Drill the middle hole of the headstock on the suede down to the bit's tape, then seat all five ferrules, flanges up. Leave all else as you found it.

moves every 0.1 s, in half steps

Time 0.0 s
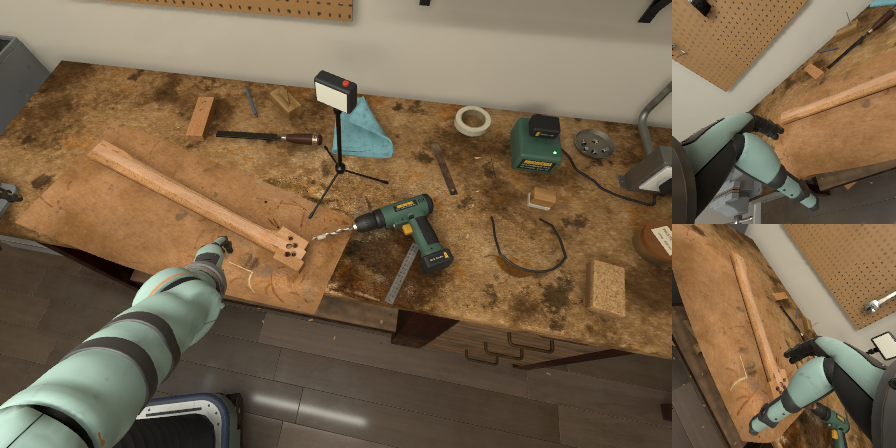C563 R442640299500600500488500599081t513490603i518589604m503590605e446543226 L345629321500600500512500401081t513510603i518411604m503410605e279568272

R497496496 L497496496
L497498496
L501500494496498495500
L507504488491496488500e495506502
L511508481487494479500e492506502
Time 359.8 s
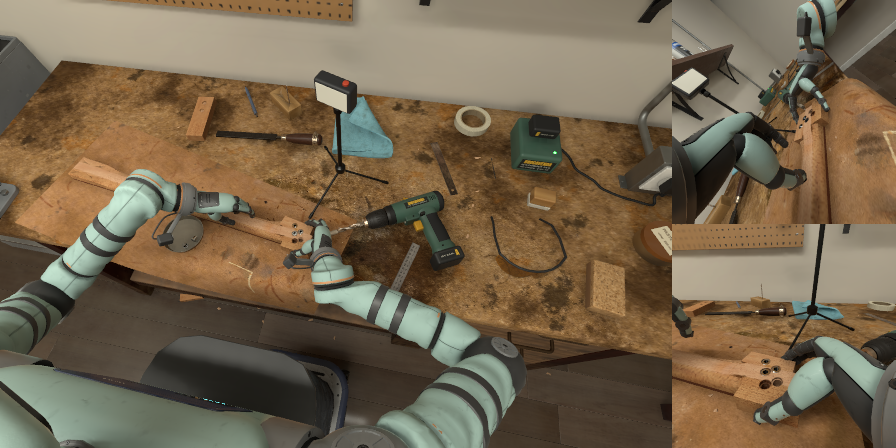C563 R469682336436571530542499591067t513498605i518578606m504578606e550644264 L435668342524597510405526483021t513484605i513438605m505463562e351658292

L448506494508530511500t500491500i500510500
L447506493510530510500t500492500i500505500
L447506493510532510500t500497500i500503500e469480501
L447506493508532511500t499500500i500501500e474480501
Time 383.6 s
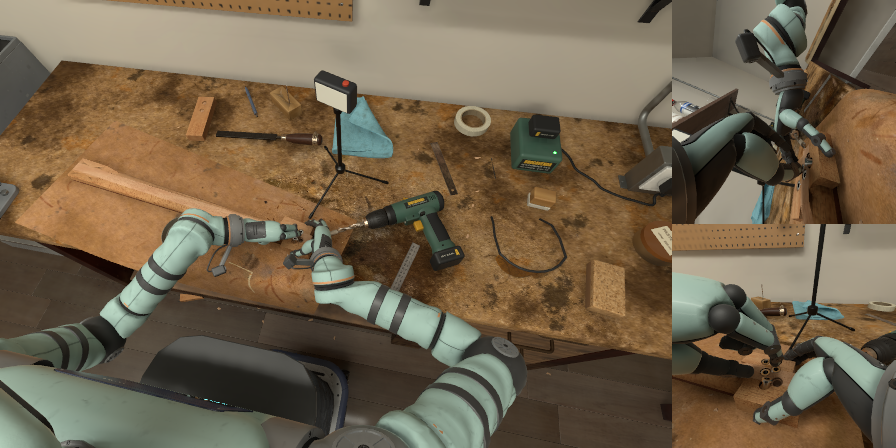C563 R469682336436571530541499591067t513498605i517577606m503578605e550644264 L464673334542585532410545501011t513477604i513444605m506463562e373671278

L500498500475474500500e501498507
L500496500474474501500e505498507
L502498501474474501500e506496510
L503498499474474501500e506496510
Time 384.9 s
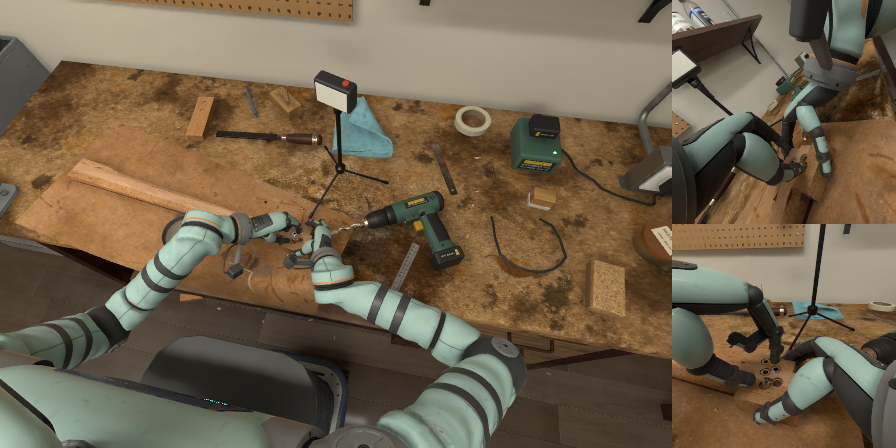C563 R469682336436571530541499591067t513498605i518577606m503578606e551644264 L464673334533594509421533448011t513477604i513444605m506463562e375670282

Lt533480493i499468498m498493525
Lt541464481i502450487m497457543
Lt529453468i509449478m498419526
Lt502452463i508469482m499421500
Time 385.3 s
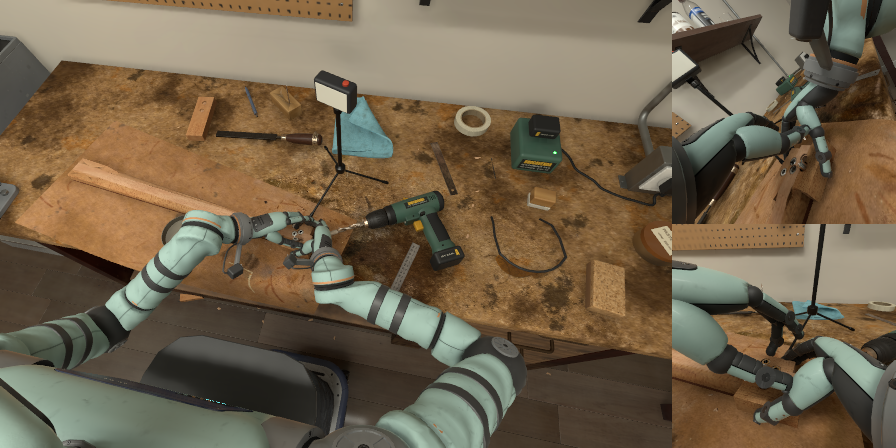C563 R469682336436571530541499591067t512498605i518577606m503578606e551644264 L464674334533594509421533448027t556449590i515396595m502423607e375670282

Li507487490m502453484
Lt489481485i503496496m501484488
Lt496497499i499506506m501499499
Lt498512508i493531519m500535514
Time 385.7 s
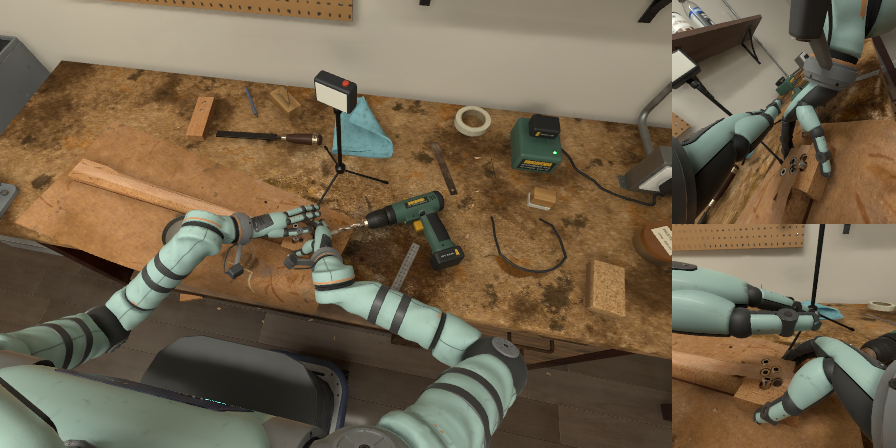C563 R469682336436571530541499591067t512498605i517578606m503578606e551644264 L464673334533594509421533448022t550415563i521383585m503377591e375670282

Lt491524511i492558522m500574501
Lt480535506i496561512m502577470
Lt473535497i500546501m502548461
Lt480526494m502515474
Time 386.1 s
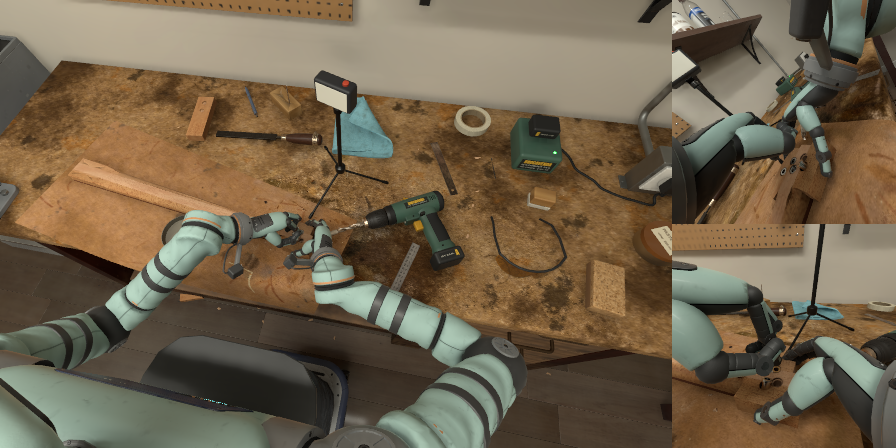C563 R469682336436571530541499591067t512498605i517578606m503578606e551644264 L464673334533594509421533448000t530447573i514450607m505461575e375670282

Lt489514496
Li500503499m500501495
L498498499t498501499i500503499m500500496
L499506502t499501499m500500496
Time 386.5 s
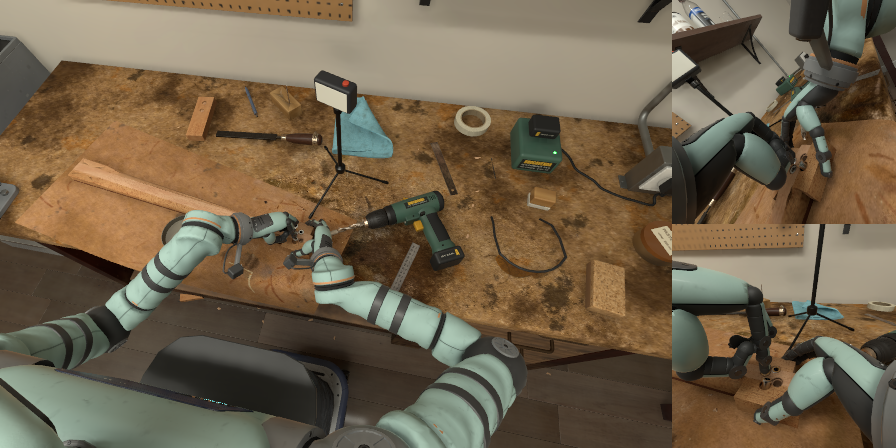C563 R469682336436571530541499591067t512498605i517578606m503578606e551644264 L464673334533594509421533448000t519461569i514459605m505464564e375670282

L502514505t498502498i500501500
L503514506
L502508505t499501499
L499506502
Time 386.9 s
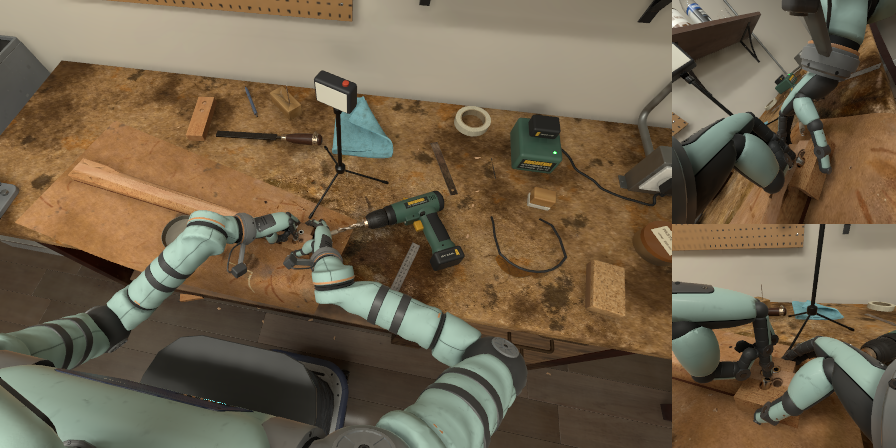C563 R469682336436571530541499591067t512498605i517578606m503578606e551644264 L465676336533594509421533448000t518463567i514459605m505464562e375670282

L497504496
L495502493
L493500492
L493498492
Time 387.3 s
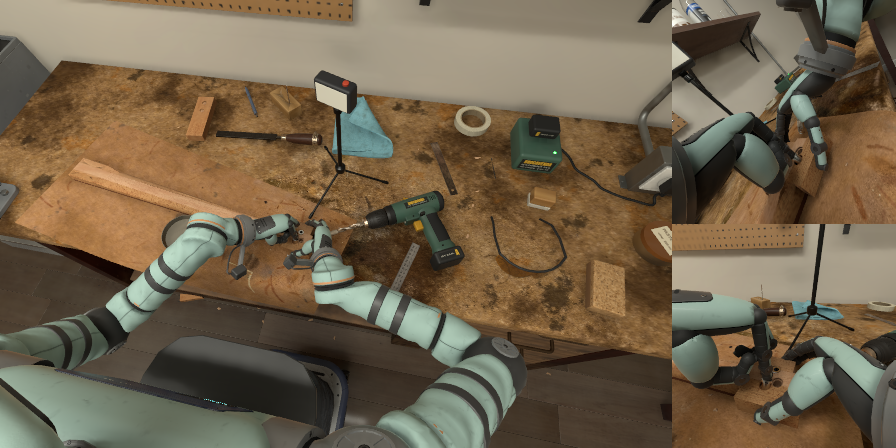C563 R469682336436571530541499591067t512498605i517577606m503578606e551644264 L464678335533594509421533448000t518463567i514458605m505464562e375670281

L495498493i500502499
L495500493
L493500492
Li501503499
